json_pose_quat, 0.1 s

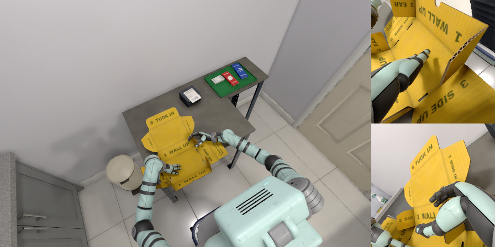R 554 -67 889, -15 99 -1, 98 15 -17, 49, tips 13 8 104, 18 70 105, 4 69 105. L 481 150 822, 0 33 -94, -3 94 33, 25, tips 47 -87 62, 23 -120 81, 4 -129 85. Base. Camera 132 133 1852, 49 -20 -85, -48 -88 -7
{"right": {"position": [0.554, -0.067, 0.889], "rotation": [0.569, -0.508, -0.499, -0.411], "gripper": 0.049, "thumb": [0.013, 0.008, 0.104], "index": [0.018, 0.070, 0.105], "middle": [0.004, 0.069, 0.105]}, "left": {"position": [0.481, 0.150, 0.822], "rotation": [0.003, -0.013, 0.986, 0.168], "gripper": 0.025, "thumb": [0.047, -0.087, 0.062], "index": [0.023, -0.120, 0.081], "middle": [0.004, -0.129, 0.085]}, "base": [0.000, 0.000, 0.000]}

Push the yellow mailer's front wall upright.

{"right": {"position": [0.555, -0.067, 0.888], "rotation": [0.568, -0.509, -0.499, -0.411], "gripper": 0.043, "thumb": [0.013, 0.012, 0.104], "index": [0.018, 0.067, 0.105], "middle": [0.004, 0.067, 0.105]}, "left": {"position": [0.481, 0.154, 0.814], "rotation": [-0.002, -0.011, 0.981, 0.193], "gripper": 0.010, "thumb": [0.047, -0.088, 0.062], "index": [0.023, -0.121, 0.081], "middle": [0.004, -0.115, 0.098]}}
